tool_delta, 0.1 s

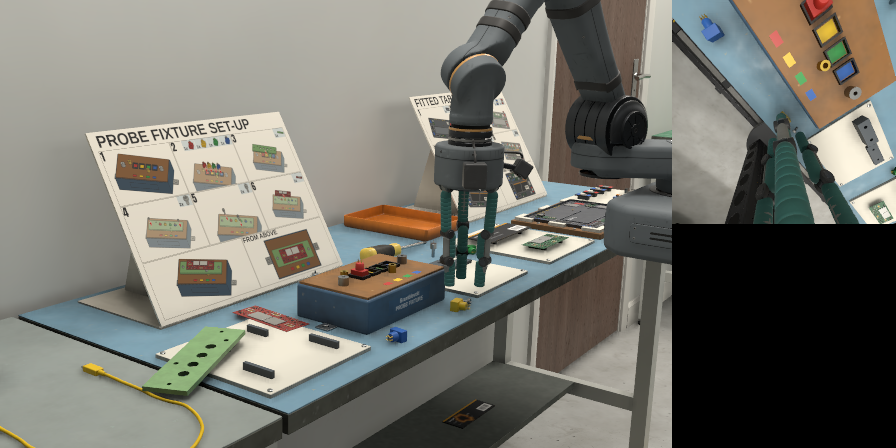R 197 372 1272, 0 100 0, -86 0 51, 36. Base. Camera 429, 0 23 97, 100 -1 0

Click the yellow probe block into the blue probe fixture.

R500500511501500500500 B500500500
